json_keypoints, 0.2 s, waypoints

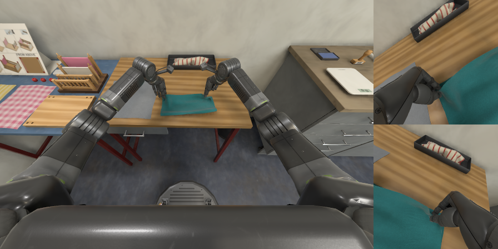R 629 -110 844, -22 26 -94, 97 0 -23, 0, tips 16 40 126, 16 54 126, 6 45 65, -10 41 58, -22 41 53. L 620 131 845, -22 -14 -97, -98 1 22, 0, tips 15 -39 125, 22 -51 126, 4 -47 126, -12 -47 122, -27 -49 110. Base. Head 0 54. Camera 90 0 1359, 54 0 -84, 0 -100 0
{"right": {"points": [655.0, -142.0, 957.3, 619.3, -110.5, 846.7, 638.8, -110.5, 842.2], "thumb": [15.7, 40.0, 126.0], "index": [16.2, 53.8, 126.2], "middle": [6.4, 44.6, 64.7], "ring": [-10.3, 41.4, 58.4], "little": [-21.8, 41.2, 52.9]}, "left": {"points": [646.1, 147.8, 960.5, 610.0, 131.4, 846.8, 629.5, 131.3, 842.4], "thumb": [15.3, -39.2, 125.2], "index": [22.3, -50.8, 125.8], "middle": [4.3, -47.2, 125.8], "ring": [-12.3, -46.6, 121.8], "little": [-27.1, -48.8, 109.5]}, "base": [0.0, 0.0, 0.000], "head": [0.000, 0.949]}

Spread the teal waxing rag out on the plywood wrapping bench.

{"right": {"points": [665.4, -141.1, 942.1, 628.4, -109.6, 831.9, 648.3, -109.7, 827.1], "thumb": [15.8, 52.0, 122.7], "index": [18.1, 41.3, 122.3], "middle": [6.4, 44.4, 64.4], "ring": [-10.5, 41.2, 58.3], "little": [-20.9, 40.4, 52.9]}, "left": {"points": [654.9, 148.7, 945.6, 618.3, 132.3, 832.1, 637.8, 132.2, 827.6], "thumb": [16.7, -56.7, 118.8], "index": [20.2, -39.7, 121.9], "middle": [4.7, -42.5, 123.5], "ring": [-12.3, -47.3, 121.8], "little": [-27.1, -49.3, 109.5]}, "base": [0.2, -0.2, 0.001], "head": [0.016, 0.947]}
